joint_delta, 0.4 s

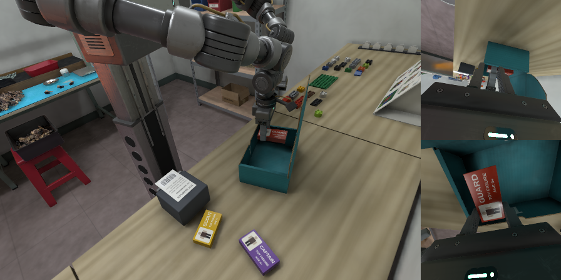R joints 71 -13 -110 66 -68 -10 -15, 444 66 89, -1 0 -100, 9 -100 0, 51. L joints 46 54 -81 105 -37 4 38, 412 194 124, 5 -70 -71, 100 7 0, 29. Torso joints 886. Base. Camera 633 -569 596, -44 65 -62, 87 48 -12

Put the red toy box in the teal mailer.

R435473451382568504424497 B500500500
